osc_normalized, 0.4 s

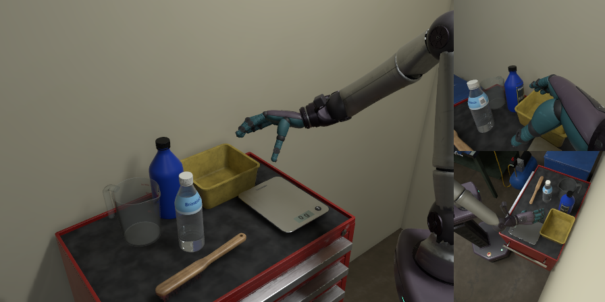R 480 -279 215, 55 48 -68, 82 -46 34, 96, tips 15 -12 123, 21 106 124, 4 106 125, -13 107 122, -28 104 102. Camera 398 719 787, 14 -85 -51, -99 -14 -3

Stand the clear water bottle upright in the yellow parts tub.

[0.356, 0.395, -0.244, 0.453, 0.053, -0.267, -1.00, 0.000, 0.000, 0.000, 0.000, 0.000, 0.000, 0.000, 0.000, 0.000, 0.000, 0.000, 0.000, 0.000, 0.000, 0.000]
